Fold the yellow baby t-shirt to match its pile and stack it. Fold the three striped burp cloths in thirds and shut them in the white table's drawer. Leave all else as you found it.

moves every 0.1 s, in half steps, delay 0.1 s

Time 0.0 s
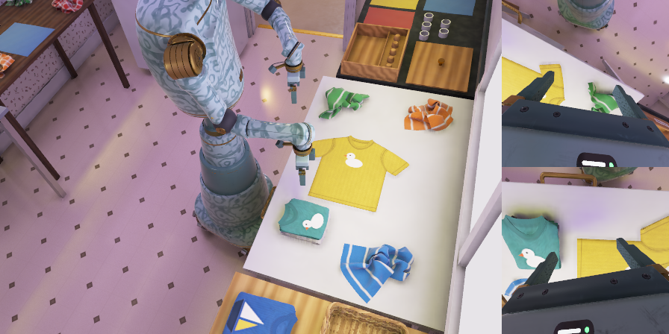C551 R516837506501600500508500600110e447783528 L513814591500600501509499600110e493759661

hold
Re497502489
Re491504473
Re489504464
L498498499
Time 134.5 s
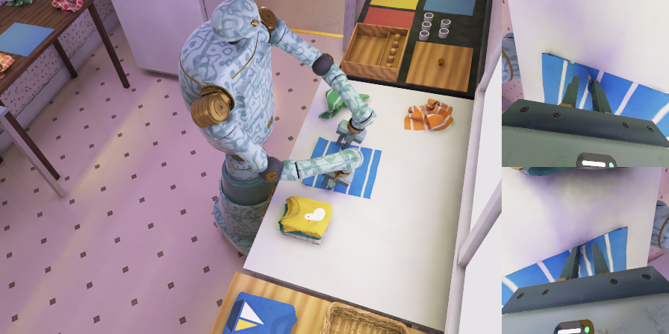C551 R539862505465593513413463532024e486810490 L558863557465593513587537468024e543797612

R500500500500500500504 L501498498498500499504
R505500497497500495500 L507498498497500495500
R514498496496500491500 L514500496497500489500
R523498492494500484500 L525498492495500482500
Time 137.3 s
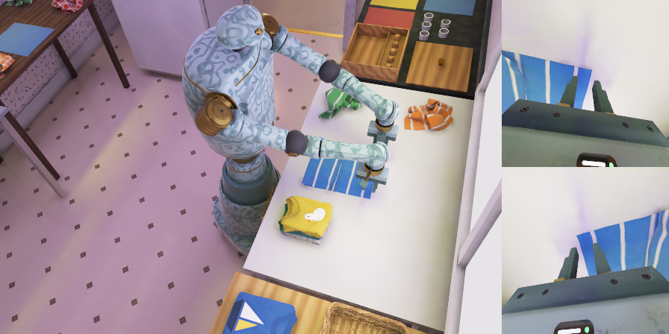C551 R578860496498600501406497535028e508798509 L595860546498600501594502465028e548796600

R498516501e500534515 L499514502e499542504
R500502500 Le498518499
hold
L498500499500498500500
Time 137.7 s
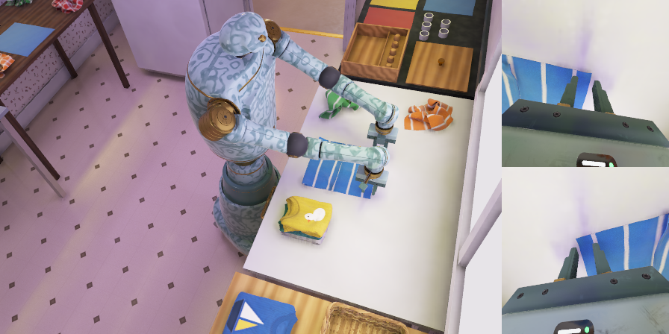C551 R578862496498600500406498535028e509805513 L596863546498600501594502465028e548805600

hold
hold
R498504499 L498504499
R497508497 L498510499
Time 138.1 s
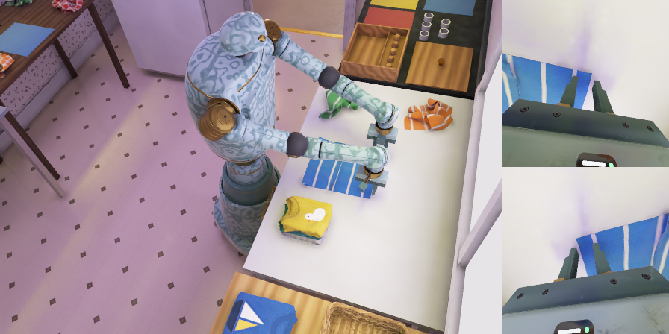C551 R578863496498600500406498535028e509805512 L596863546498600500594502466028e548805600

R497514497e495508488 L498516499
R499514498501500498500e496508486 L498518499
R499510498e496506491 L498512499
R498504499
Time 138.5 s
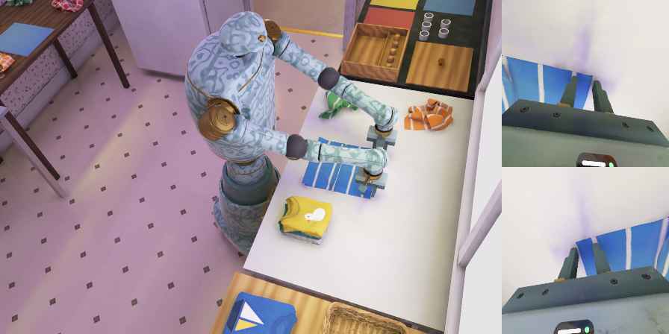C551 R578865495498600500406498535028e508806511 L595866545498600501594502466028e548805599

hold
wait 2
L498500499
R499502502 L498502499
R499504502 L500504500
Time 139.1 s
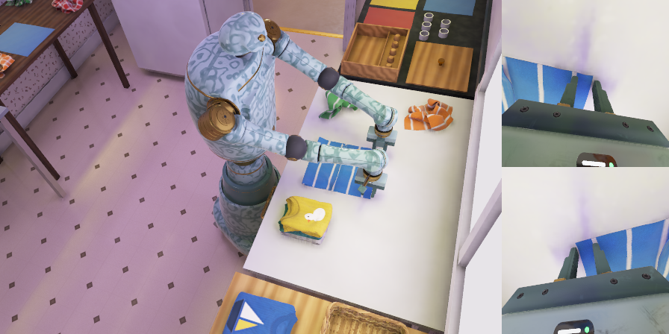C551 R578866495499600501406498535028e508806510 L595866545498600500594502466028e547805599

R500506500 L499506502
L499506502
hold
hold
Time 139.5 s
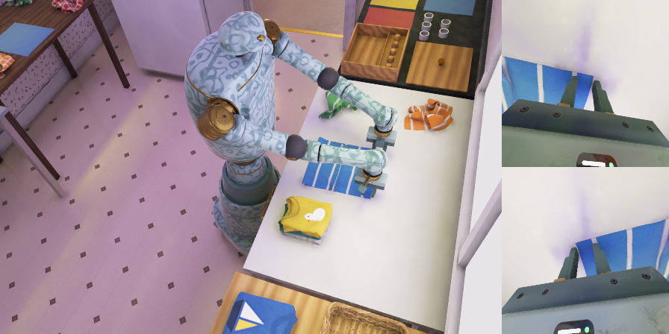C551 R578866495499600500406499535028e508806510 L595867545498600500594502466028e547805599

R498506499502500501497 L500506500501500498497
hold
L499504502500500500497
R498504501500500500497
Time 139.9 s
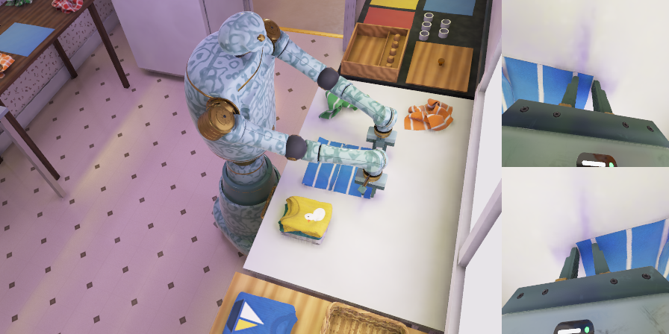C551 R578866495499600501406499535025e508806510 L595867545499600501594502466023e547805599

L500504500500500500497
R498506501499498502497
L500504500501500498497
R500504500502500501497
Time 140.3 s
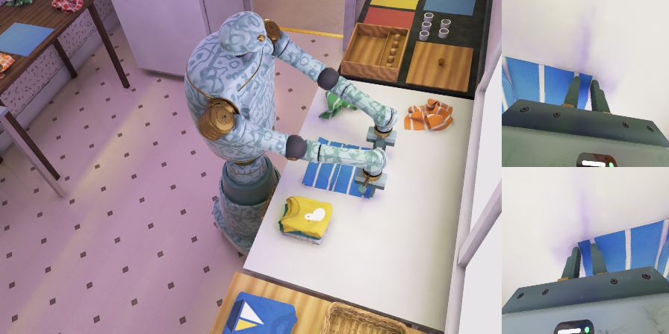C551 R578866495499600500406499534020e508806510 L595867545498600501594502466018e547805599

L499504502500500500497
R498504499500500500497
R498506499 L500504500500500500497
R498506501500500500497
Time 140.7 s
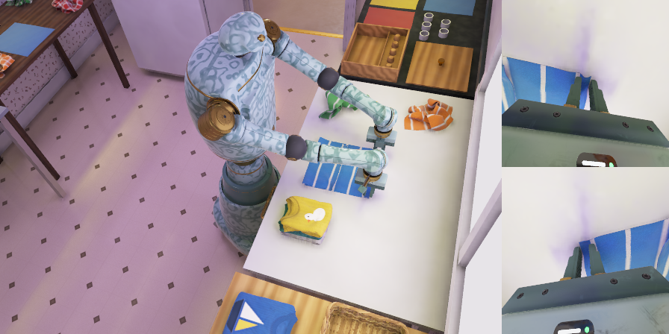C551 R578866495499600501406499534015e508806510 L595867545498600501594502466014e547805599

L502504501500500500497
R498504499501500502497
L499504502500502500497
R500506500500500500497
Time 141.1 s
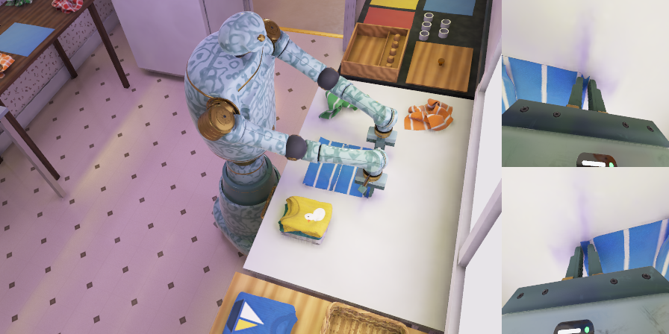C551 R578866495498600501406498534011e508806510 L595867545498600501594502466007e547805598

L499504502500500500497
R498504499500500500497
hold
R498506499 L499506502
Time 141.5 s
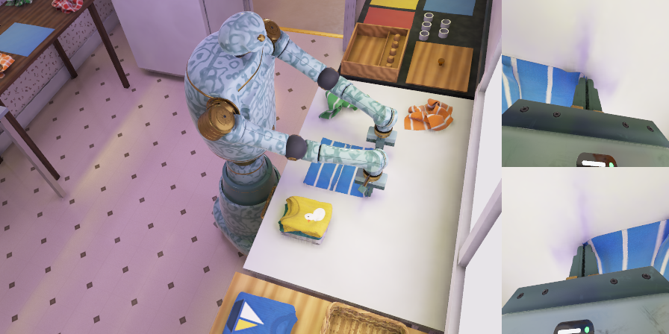C551 R578866495499600501406498534002e508806510 L595867545498600500594502466002e547805599

hold
hold
L499504502
hold
R498504499
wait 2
R498498499498500499500 L501498502501500498500
R496490499e492510500 L499490504
R496478499499500498500e488516497 L499478504499500496500
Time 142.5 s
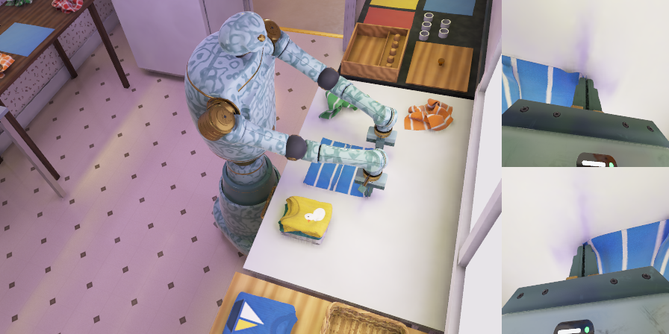C551 R578866495499600501406499535002e508806510 L595867545499600501594501465002e547805599

R494466498497500495500e485520494 L495466503498500493500
R487456501495502495500e477526494 L488458505498500493500
R480450505496502493500e472532488 L481454507498500493500
R473448509498500493500e469536477 L474452511498500493500
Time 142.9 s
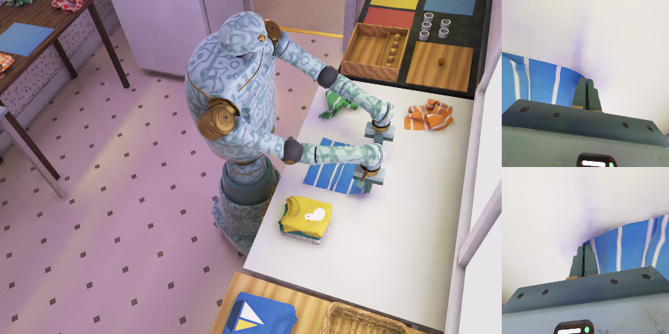C551 R576858495502600498406503535002e505810510 L594859546503600499594497465002e547807603

R468448512498500493500e469534462 L470452512498500493500
R465454513498500493500e468530464 L467458514498500493500
R461460512498500493500e468528472 L465464513498500493500
R457466513496500491500e466530474 L460472516498500491500
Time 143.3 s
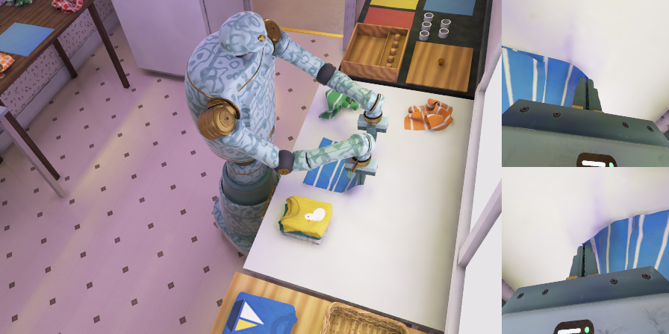C551 R568847498509599496407510535002e496819503 L587849549510599496593489466002e546810613

R454470516496500491500e461530468 L456474517496500491500
R449474519495500488500e459526460 L451476518496500491500
R447476518495500488500e462512415 L447480518497500489500
R443482519497500489500e463502401 L445486520497500489500
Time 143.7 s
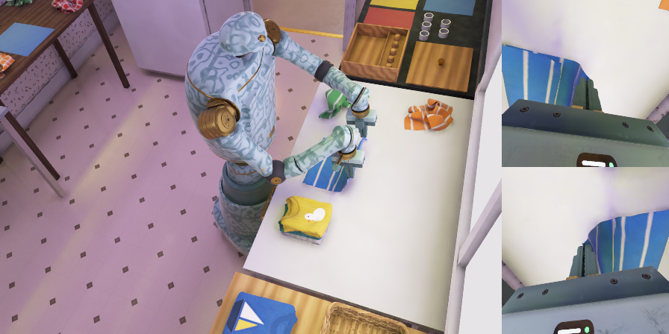C551 R559841502517598493408519534002e490824497 L579844552517598494592482466002e545812619

R441492519496502491500e464500421 L447492518497500489500
R442498521496502491500e460506449 L447500520494500490500
R442504521497500489500e454514471 L447504520495502488500
R443512519497500489500 L447510520497502489500
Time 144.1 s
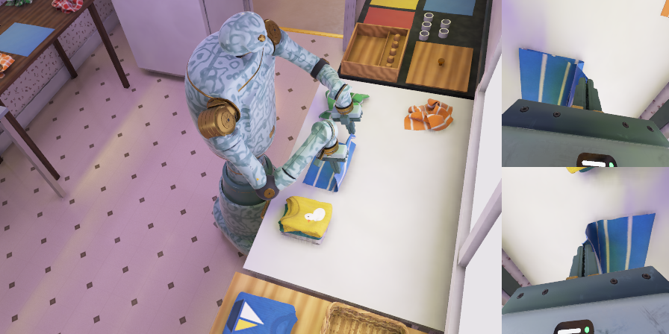C551 R545840507527596490410528533002e479826480 L566843557527596490590471467002e540817630

R443518517495500488500 L449516519497500489500
R447520518495500488500 L453520518497498489500
R451524520495500488500 L456522517497500489500
R456528517494500490500 L460524516495500488500
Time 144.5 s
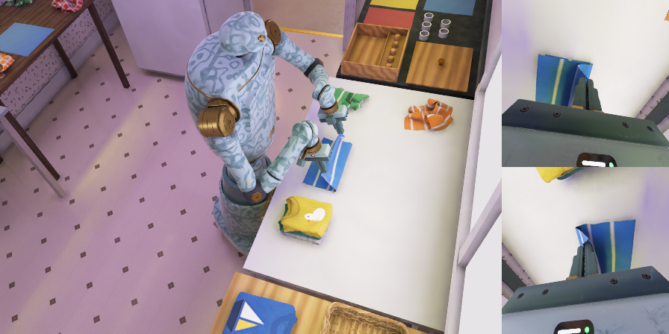C551 R535844511534593488413536532002e469831482 L557846560534593488587463468002e535820634

R461532514494500490500 L465528513496500491500
R466538511494500490500 L470534512496500491500
R468544510494500490500 L472538511496502491500
R475544508496500491500 L477540508496500491500
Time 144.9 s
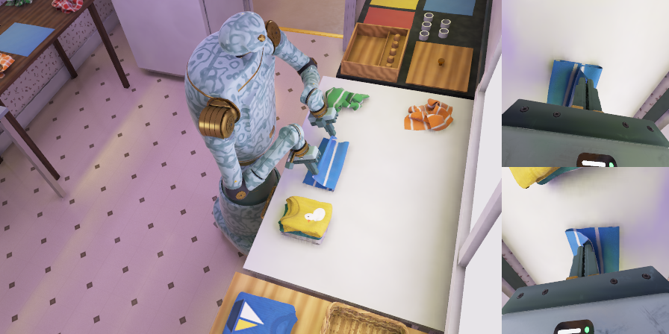C551 R527852514542589484416545531002e447837492 L549854563542589484584455469002e527823642

R479542507496500491500 L484538506496500491500
R486540504 L488536505498500493500
R489536503497500495500 L490532506499500496500
R493526502 L495522503
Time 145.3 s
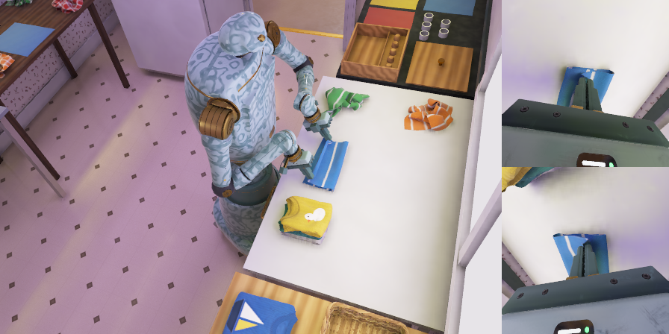C551 R524860515546587483418549530002e438838495 L546861564546587483581451470002e524824645

R496516501 L498514501
R498508499
L500502500
hold
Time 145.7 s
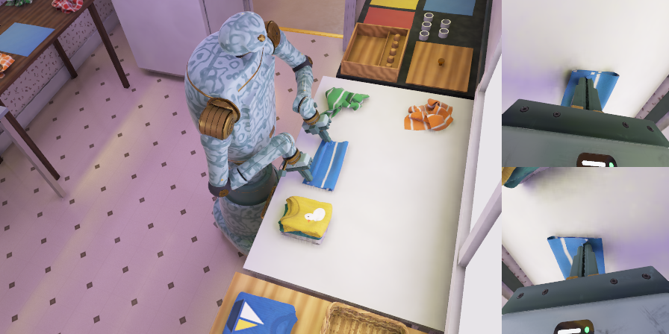C551 R523863515547587482419550530002e435837495 L546864564547587483581450470002e523824646

hold
hold
hold
R504488499 L504488499
R509474496501500502500 L511476497501500502500
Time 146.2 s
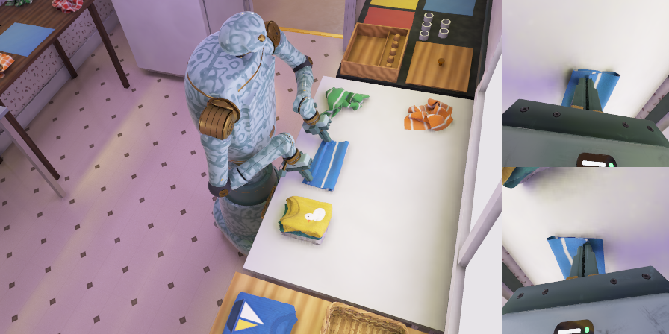C551 R523863515547587482419550530002e435837495 L546864564547587483581450470002e523824646

R514466496503500505500 L514468494501500504500
R516468496502502507500e544502491 L516468494503500505500
R511474497502502507500 L514474496503500505500
R507484498503500505500 L509484496503500505500
